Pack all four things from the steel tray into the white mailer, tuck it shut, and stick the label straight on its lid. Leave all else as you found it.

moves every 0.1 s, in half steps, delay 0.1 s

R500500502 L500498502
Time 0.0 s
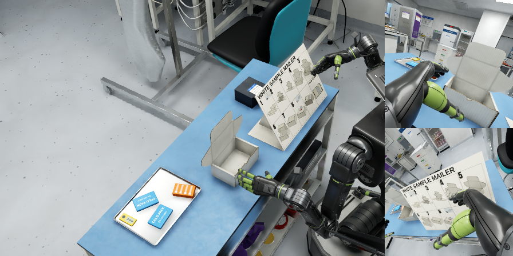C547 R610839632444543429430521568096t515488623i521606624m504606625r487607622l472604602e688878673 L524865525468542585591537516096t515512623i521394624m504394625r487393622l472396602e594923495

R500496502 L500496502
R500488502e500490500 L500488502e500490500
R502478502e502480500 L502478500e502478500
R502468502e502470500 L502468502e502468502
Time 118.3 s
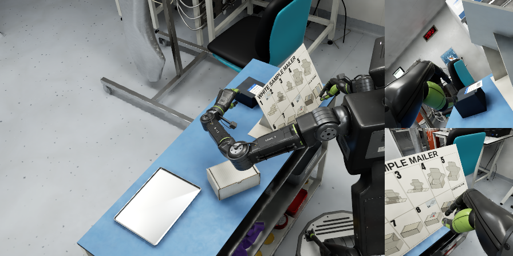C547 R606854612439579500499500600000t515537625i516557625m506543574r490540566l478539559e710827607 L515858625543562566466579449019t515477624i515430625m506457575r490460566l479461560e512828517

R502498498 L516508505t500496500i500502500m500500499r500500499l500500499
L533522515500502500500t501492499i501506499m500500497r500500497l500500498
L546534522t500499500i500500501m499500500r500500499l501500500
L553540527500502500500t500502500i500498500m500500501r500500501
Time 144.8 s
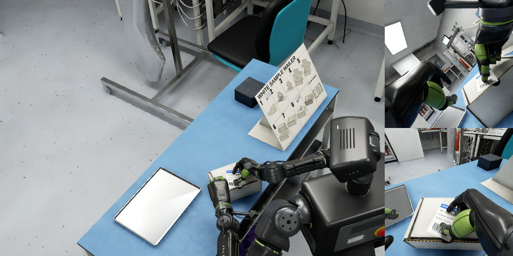C547 R505874526438579498489494599015t517526624i516567624m507544573r490540565l479539559e612841521 L489861507479569569501571430015t515475625i515432626m507456574r490460566l479461559e494843382

R503500512500482500500t497497501i499504501m500500502r500500501l500500501e518484519
R503498512500480500500t497492502i499507502m500500502l500500502
R501498512500482500500t496490502m500500502
R501500510500482500500t496492501i499503501
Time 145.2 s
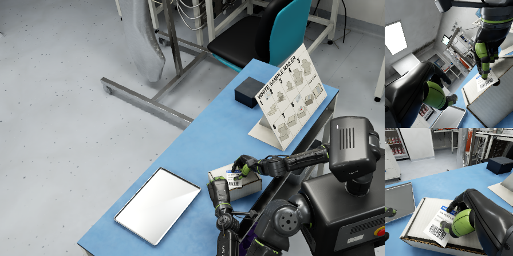C547 R505874528439579490476494597014t517527624i515568625m507543574r490540565l479539559e616838524 L489861508479569569501571430015t515475625i515432626m507456574r490460566l479461559e494843382

R503500508500484500500
R503500508500486500500i500502500
R503500506500490502500t495497500
R502500504502494502500t495499500
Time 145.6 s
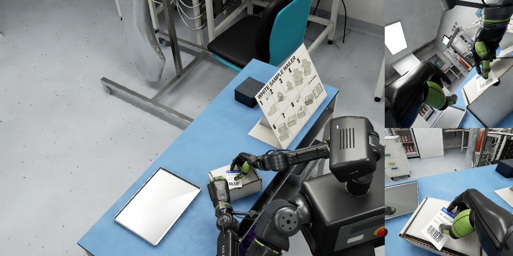C547 R504873530440579483465494594021t516521625i515570625m507543574r490540566l479539559e618836527 L489861508479569569501571430015t515475625i515432626m507456574r490460566l479461559e494843382

Rt495501499i500499500
hold
R504502500t496502499
Rt496503499 L506498499
R504494500500500498500t496503499 L520502500500508496500
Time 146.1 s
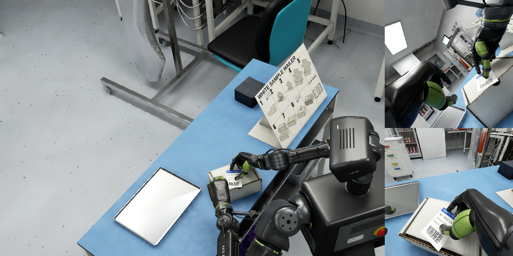C547 R504873530440578482464493593021t515521625i515570625m507543574r490540566l479539559e619835527 L489861508479569569501571430015t515475625i515432626m507456574r490460566l479461559e494843382

R502486504498500498500t496504500 L538508503499516492500
R494480521494500499500 L554514503497522488500
R489478537486502495500t502501500e481464512 L567518504497526484500
R484482550479502494500t503500500e475458510 L567526508497526486500
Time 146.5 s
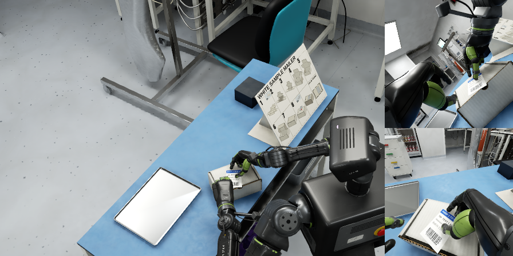C547 R504872531441579481464495593018t512524624i515570625m507543574r490540566l479539559e618833528 L495863508488570570499571429015t515475625i515432626m507456574r490460566l479461559e492841382

R483488558479502494500e470462505 L563534512497520490500
R485500554479502494500 L552540517499510494500
R490510543479502494500 L538540521500504498500
R494516525486502495500t501500500 L520528522
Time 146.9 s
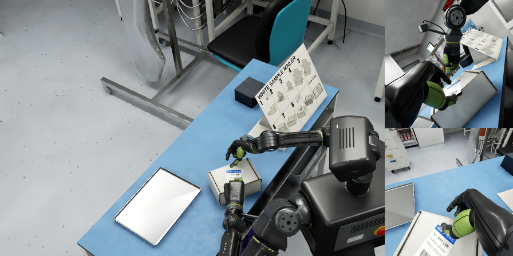C547 R500870542445578471465510593017t514525624i515570625m507543574r490540566l479539559e613826529 L509869510505572569493570428015t515475625i515432626m507456574r490460566l479461559e491845387

R499518510492502497500 L504512522
R502512500 L496502522
L494498523
L494496521
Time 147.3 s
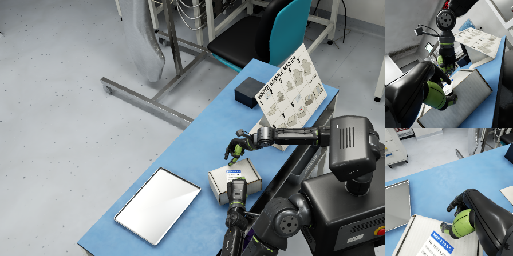C547 R499874547448577464467521592017t515525624i515570625m507543574r490540566l479539559e609826527 L512875516506572569493570428015t515475625i515432626m507456574r490460566l479461559e491849392

L494496521
L494496523
L494498521
L495496516t499499500
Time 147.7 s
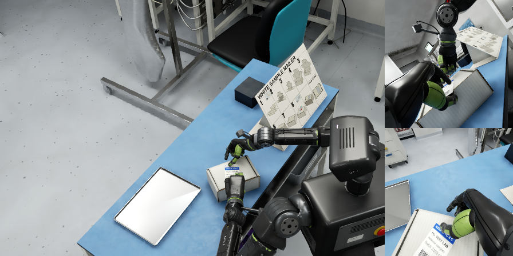C547 R499874546447577464467521592017t515525624i515570625m507543574r490540566l479539559e609826527 L510875521506572569493569428016t515476625i515432626m507456574r490460566l479461559e488850398

L499496512
L501498506t499498499
L500498502
R502498498 Lt499497499
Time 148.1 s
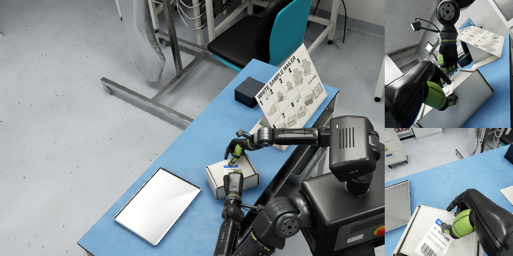C547 R499874547447577464467520592018t515525624i515571626m507543574r490540566l479539559e609826527 L509875524506572569493569428017t515477625i515432626m507456574r490460566l479461559e487850400

Ri500497499 Lt499496499
hold
R502500498
R502504498i500497500 L500496502
L501496506t498496500
R504502496 L499498508t498495500
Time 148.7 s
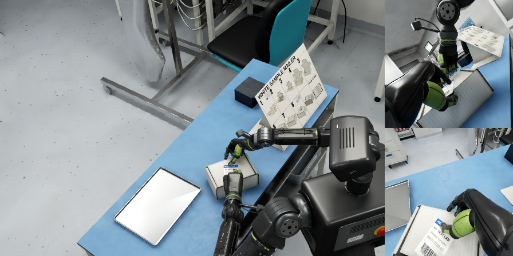C547 R499874547447577464467520592017t515525624i515570625m507543574r490540566l479539559e609826527 L509875524506572569493569428017t516476624i515432626m507456574r490460566l479461559e486850401

L499498508
Ri499496499 L499498508t498494499
Lt498494499
Lt498493499
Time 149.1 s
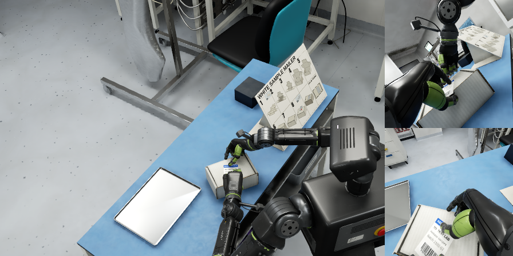C547 R499874547447577465467520592018t515525624i515571625m507543574r490540566l479539559e609826527 L509874525507572569493569428017t516477625i515432626m507456574r490460566l479461559e486850402

Ri500495500 Lt497493499
Lt497492499
Lt497492498
R502496496 L500498500
R502486498i500495499 L502498498t497492498
R506474499500500500500 L502496498t497493498
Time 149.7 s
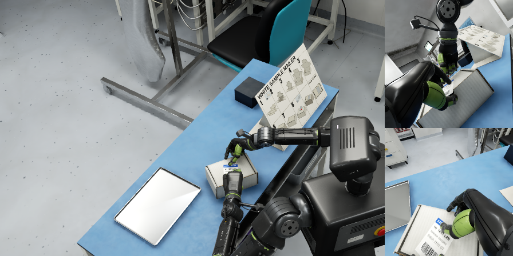C547 R499873547447577464467520592017t515525624i515570626m507543574r490540566l479539559e609826527 L509875525506572569493569428015t515475624i515432626m507456574r490460566l479461559e486850402

R514466499506500501500i500494499
R533474491514500505500i500499500
R551490483523498508500i500503500 Lt501501501
R560498479525498510500e570518518 Lt502502501
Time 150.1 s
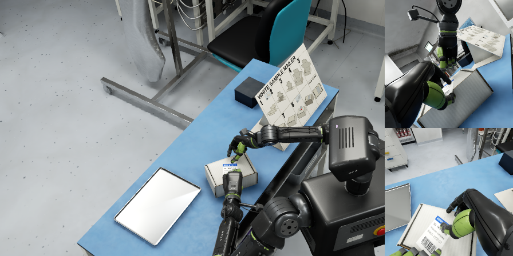C547 R503869546446578470467513593015t515525624i515566625m507543574r490540566l479539559e614825530 L509875525506572569493569428010t512470623i515432626m507456574r490460566l479461559e486850401

R558500477523500508500 Lt502503501
R546508480519500506500i500501500 Lt502503501
R531516485514498505500
R517520492508498503500
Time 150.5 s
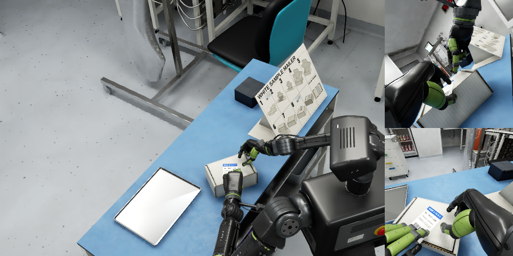C547 R514870542441579482466495594016t515525624i515569625m507543574r490540566l479539559e628830532 L509874525506572569493570428014t515473624i515432626m507456574r490460566l479461559e486850401

R508518497 Lt500501500
R504516500
R502512500
hold
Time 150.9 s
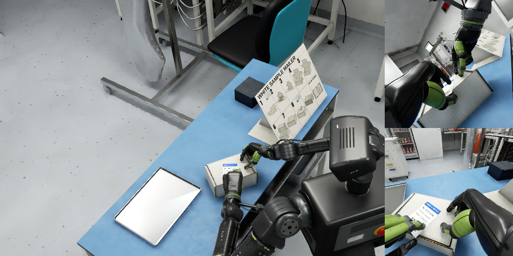C547 R515874542440578484465493594016t516525624i515569625m507543574r490540566l479539559e630833531 L509875525506572569493569428015t515474625i515432626m507456574r490460566l479461559e486850401

Rt499499500
hold
Rt498499500
hold
R502504498t497499500 L500498502
R502506498t497498501 L498496502
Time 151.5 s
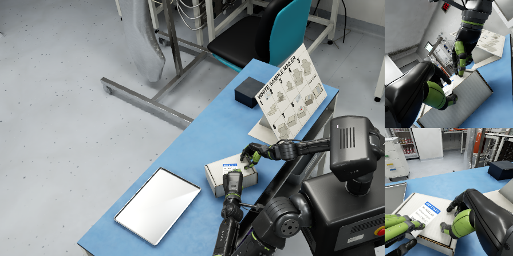C547 R515874542440578484465493593016t516525624i515569625m507543574r490540566l479539559e630834531 L509874525506572569493569428015t515475625i515432626m507456574r490460566l479461559e486850401

L498494502
Rt496498501 L500490502
L500490502
Rt496497500 L500490502
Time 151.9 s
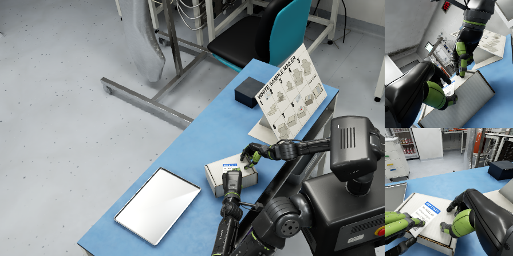C547 R515874542440578483465493593016t516525624i515569625m507543574r490540566l479539559e630834531 L508874526506572569493569428015t515475625i515432626m507456574r490460566l479461559e485850402

L500490502
Rt495497500 L500490504
L499488506t500497499
L499488506
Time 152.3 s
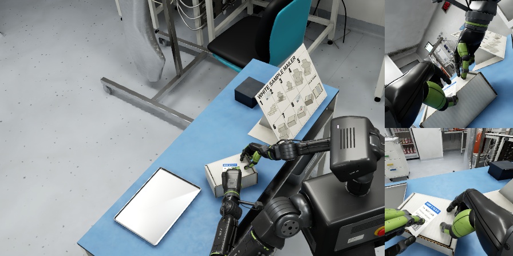C547 R515874542440578483465493593016t516525624i515569625m507543574r490540566l479539559e630834531 L508872526506572569493569428019t515478625i515432626m507456574r490460566l479461559e484849403

L499490506t500494499
Rt495496500 L497492506t500495499
hold
Lt499495499
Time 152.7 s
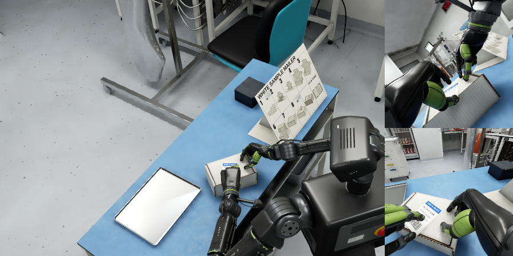C547 R515874542440578483465493593015t516526624i515569625m507543574r490540566l479539559e630834531 L507870527506572569493569428017t516477624i515432626m507456574r490460566l479461559e482848404

Rt494495501
Lt498494499
Rt494494501
R504510498506502499500 L504498496t498493499
R504512498510502501500 L505500492
R504516496508500501500 L509500485
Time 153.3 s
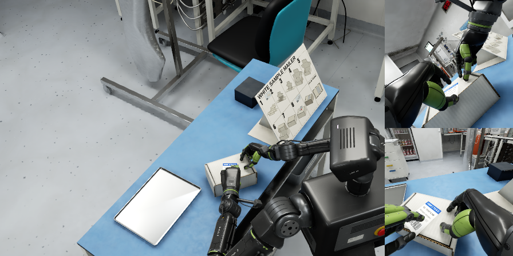C547 R515874542439578486466490593016t516525624i515569625m507543574r490540566l479539559e630834531 L507871527506572569493569428015t515474624i515432626m507456574r490460566l479461559e482848404

R502518496t493494500 L510502481
R502520498t492494500 L511510485
Rt491495500 L509516491t502501500
Rt490495500 L506520499t503503501
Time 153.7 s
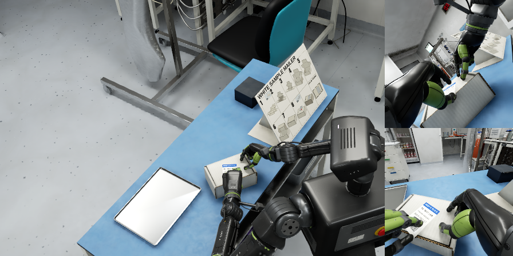C547 R515874542438578487465488593018t518524624i515569625m507543574r490540566l479539559e631835530 L508872524506572570493570429010t512469623i515432626m507456574r490460566l479461559e485849401

Rt489495500 L503520508t504505502
L497510514t501504501
Rt488495500 L497502514
L497500510
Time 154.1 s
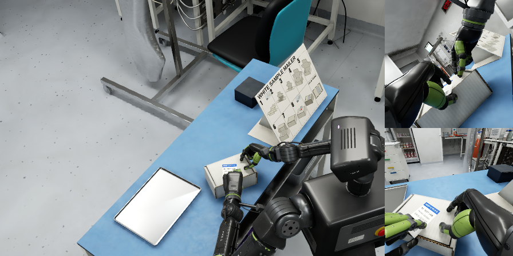C547 R515874542438577487465488593017t518524624i515569625m507543574r490540566l479539559e631835530 L509875526506572569493570429015t516474625i515432626m507456574r490460566l479461559e486851402

R502520500t487495500 Lt499500500
Rt487495500
Lt498499500
Rt486494500
L500498504
Rt486494500 L500494504t497498499
